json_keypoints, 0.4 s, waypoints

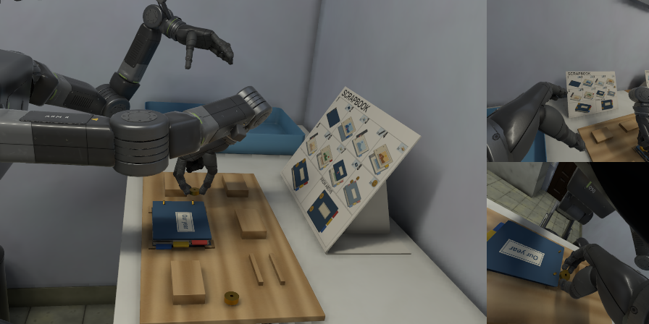R 500 -64 64, 0 1 -100, -98 20 0, 18, tips 15 31 124, 23 64 125, 6 63 125, -10 43 56, -22 42 51. L 548 283 292, 21 -72 -65, -96 -3 -28, 96, tips 15 12 123, 21 -106 124, 4 -106 125, -13 -107 122, -28 -104 102. Base. Camera 405 -1064 521, 18 92 -36, 98 -16 10
{"right": {"points": [500.4, -65.4, 184.3, 518.5, -68.3, 64.2, 481.5, -60.7, 64.4], "thumb": [15.4, 30.6, 123.7], "index": [23.4, 63.7, 125.2], "middle": [6.4, 62.9, 124.9], "ring": [-10.5, 43.1, 55.7], "little": [-22.0, 41.5, 50.9]}, "left": {"points": [522.0, 369.7, 370.3, 491.9, 280.9, 275.6, 603.3, 284.5, 307.9], "thumb": [15.0, 12.0, 123.1], "index": [21.1, -105.6, 124.2], "middle": [4.0, -106.2, 125.3], "ring": [-12.6, -106.9, 121.5], "little": [-28.1, -104.4, 102.2]}, "base": [0.0, 0.0, 0.000]}

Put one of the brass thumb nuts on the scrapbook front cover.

{"right": {"points": [498.5, -73.9, 182.0, 509.3, -75.2, 61.9, 487.1, -70.7, 62.0], "thumb": [15.6, 38.1, 121.7], "index": [22.7, 59.5, 124.1], "middle": [6.2, 58.3, 123.0], "ring": [-10.2, 42.8, 55.7], "little": [-21.5, 41.4, 51.2]}, "left": {"points": [522.0, 369.6, 370.5, 491.9, 281.0, 275.6, 603.3, 284.5, 307.9]}, "base": [0.1, 0.0, 0.000]}
